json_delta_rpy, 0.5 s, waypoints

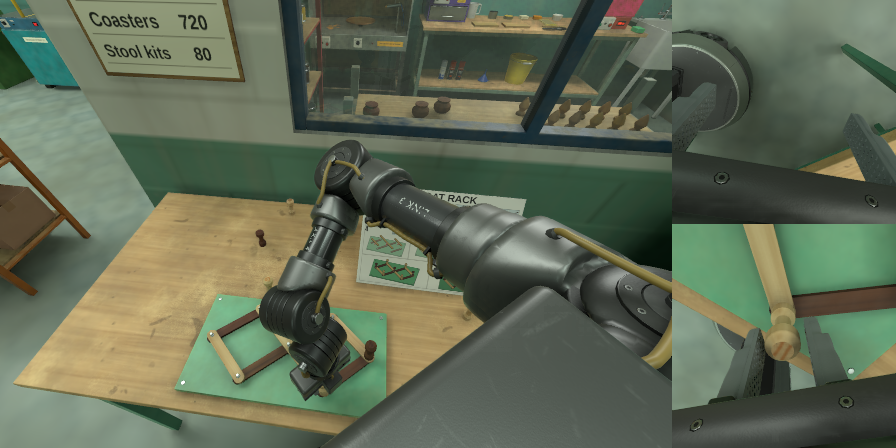R 287 -113 92, 0 0 -100, 15 -99 0, 34. L 331 450 163, 0 0 -100, 99 13 0, 110. Base. Camera 119 -42 768, 59 -36 -72, -52 -85 0

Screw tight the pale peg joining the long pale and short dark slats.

{"right": {"position": {"x": 0.2, "y": 0.0, "z": -0.1}, "rotation": {"roll": 0.0, "pitch": 0.0, "yaw": 65.1}}, "left": {"position": {"x": 0.1, "y": 0.3, "z": 0.1}, "rotation": {"roll": 0.0, "pitch": -0.1, "yaw": 0.0}}, "base": {"forward": 0.1, "left": 0.0, "turn_left": 0.0}}
